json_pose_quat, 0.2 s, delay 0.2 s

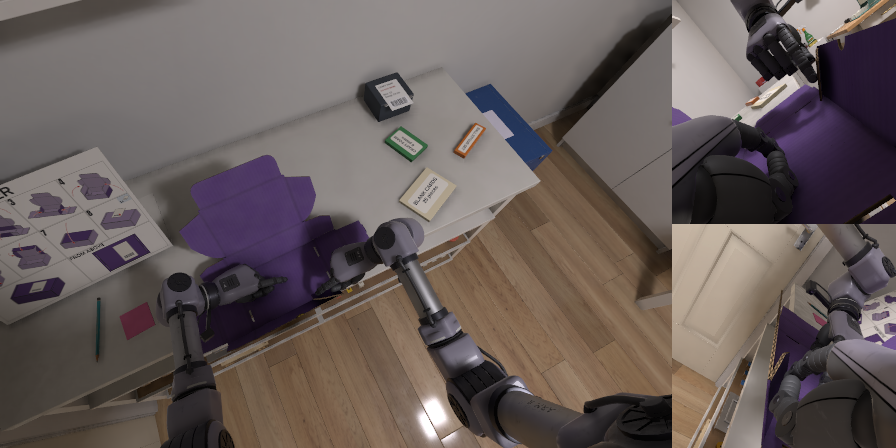R 404 -128 846, 3 21 -98, 13 97 21, 0, tips 33 78 95, 27 112 121, 5 40 64, -11 37 59, -27 36 55. L 483 60 805, 3 -37 -93, -7 92 -37, 0, tips 33 -78 95, 26 -110 121, 5 -40 64, -11 -37 58, -27 -36 54. Base. Camera 215 -26 1662, 38 -18 -91, -42 -91 0
{"right": {"position": [0.404, -0.128, 0.846], "rotation": [0.006, 0.067, 0.992, 0.104], "gripper": 0.000, "thumb": [0.033, 0.078, 0.095], "index": [0.027, 0.112, 0.121], "middle": [0.005, 0.040, 0.064], "ring": [-0.011, 0.037, 0.059], "little": [-0.027, 0.036, 0.055]}, "left": {"position": [0.483, 0.060, 0.805], "rotation": [0.007, -0.039, 0.981, -0.191], "gripper": 0.000, "thumb": [0.033, -0.078, 0.095], "index": [0.026, -0.110, 0.121], "middle": [0.005, -0.040, 0.064], "ring": [-0.011, -0.037, 0.058], "little": [-0.027, -0.036, 0.054]}, "base": [0.000, 0.000, 0.000]}

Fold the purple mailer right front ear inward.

{"right": {"position": [0.401, -0.127, 0.845], "rotation": [0.006, 0.066, 0.992, 0.104], "thumb": [0.032, 0.078, 0.095], "index": [0.027, 0.111, 0.121], "ring": [-0.012, 0.038, 0.059], "little": [-0.026, 0.036, 0.054]}, "left": {"position": [0.478, 0.063, 0.797], "rotation": [0.006, -0.038, 0.984, -0.173], "index": [0.024, -0.090, 0.126], "little": [-0.027, -0.036, 0.055]}}
